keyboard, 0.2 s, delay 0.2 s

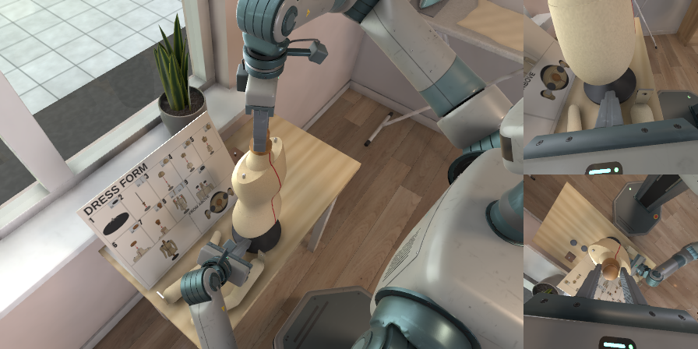R 17 519 470, 0 100 0, -10 0 -99, 45. L -13 919 412, 36 65 67, 88 0 -47, 0. Base. Camera 948, 3 81 58, 100 -4 0

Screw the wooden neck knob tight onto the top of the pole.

R> f1 x23
